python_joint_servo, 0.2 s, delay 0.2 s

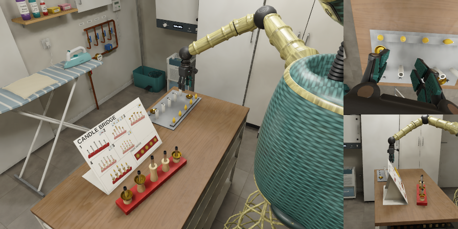R joints 117 53 34 86 -69 -59 32, 781 -522 152, -1 0 -100, 23 97 -1, 62. Torso joints 804. Base. Camera 142 716 947, 42 -69 -60, -86 -51 -1
arm.servo_j([2.033, 0.927, 0.599, 1.502, -1.210, -1.035, 0.567])
arm.gripper.move(0.062)
torso.move(0.804)
base.move(0.000, 0.000, 0.000)

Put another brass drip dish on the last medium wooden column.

arm.servo_j([1.961, 0.958, 0.598, 1.370, -1.178, -1.010, 0.416])
